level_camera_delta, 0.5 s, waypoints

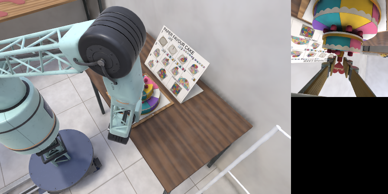R -41 792 685, 20 16 97, -98 0 20, 32. Base. Camera 971, 0 80 60, 100 0 0

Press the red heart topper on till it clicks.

R494461471494493493500 B499500500
